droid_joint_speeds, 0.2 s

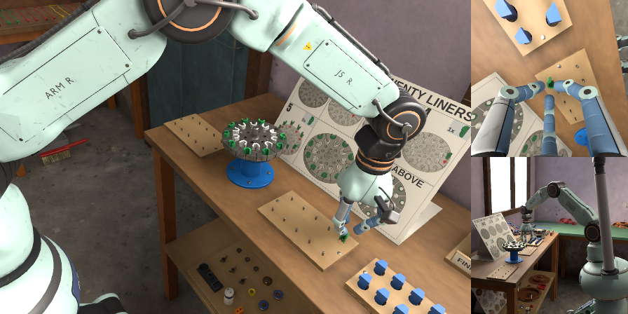R joints 27 38 76 6 56 -152, 509 -271 58, 0 0 -100, -53 85 0, 18, tips 0 -17 147, 15 8 146, -15 8 146. Torso joints 200. Base. Camera 16 -510 568, 50 62 -60, 81 -59 7

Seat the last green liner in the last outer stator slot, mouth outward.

[-0.01, 0.09, 0.03, 0.01, -0.11, 0.08, 0.87, 0.000, 0.000, 0.000, 0.000, 0.000, 0.000, 0.000, 0.000, 0.000, 0.000, 0.000, 0.000, 0.00]
